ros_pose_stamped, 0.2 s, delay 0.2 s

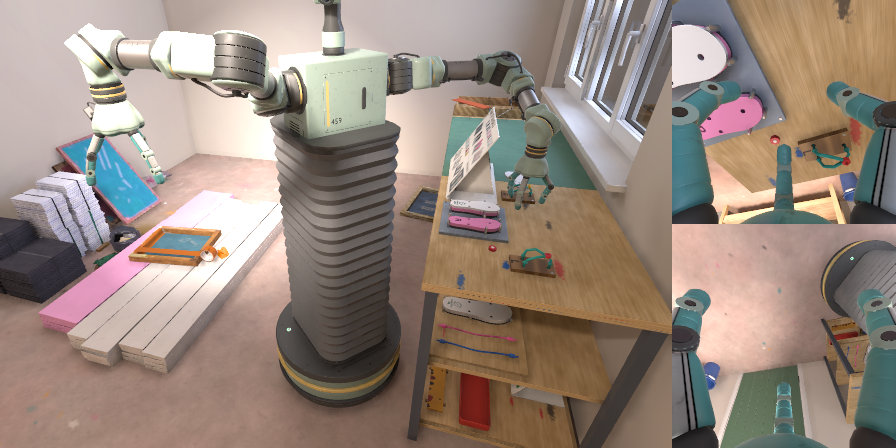R 164 -589 391, 0 0 -100, 0 100 0, 142, tips 0 -82 147, 71 41 147, -71 41 147. L 405 476 125, 0 0 -100, 65 76 0, 91, tips 0 54 146, 47 -27 146, -47 -27 147. Base. Camera 1057 -592 709, -75 42 -52, 50 86 -3
right_pose: {position: {x: 0.1642, y: -0.5886, z: 0.3905}, orientation: {x: 0.000, y: -1.000, z: -0.001, w: 0.001}}
right_gripper: {position: 0.1421}
right_thumb: {thumb_x: 0.0000, thumb_y: -0.0818, thumb_z: 0.1467}
right_index: {index_x: 0.0707, index_y: 0.0408, index_z: 0.1467}
right_middle: {middle_x: -0.0707, middle_y: 0.0408, middle_z: 0.1467}
left_pose: {position: {x: 0.4050, y: 0.4759, z: 0.1247}, orientation: {x: -0.344, y: -0.939, z: -0.001, w: 0.000}}
left_gripper: {position: 0.0915}
left_thumb: {thumb_x: 0.0000, thumb_y: 0.0536, thumb_z: 0.1461}
left_index: {index_x: 0.0468, index_y: -0.0269, index_z: 0.1464}
left_middle: {middle_x: -0.0466, middle_y: -0.0266, middle_z: 0.1468}
base: {forward: 0.0000, left: 0.0000, turn_left: 0.000}

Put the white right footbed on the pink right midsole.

right_pose: {position: {x: 0.1642, y: -0.5881, z: 0.3910}, orientation: {x: 0.000, y: -1.000, z: -0.001, w: 0.001}}
left_pose: {position: {x: 0.4050, y: 0.4763, z: 0.1247}, orientation: {x: -0.344, y: -0.939, z: 0.000, w: 0.000}}
left_gripper: {position: 0.0919}
left_thumb: {thumb_x: 0.0000, thumb_y: 0.0538, thumb_z: 0.1461}
left_index: {index_x: 0.0471, index_y: -0.0270, index_z: 0.1464}
left_middle: {middle_x: -0.0474, middle_y: -0.0272, middle_z: 0.1470}
base: {forward: -0.0862, left: 0.0817, turn_left: -0.055}
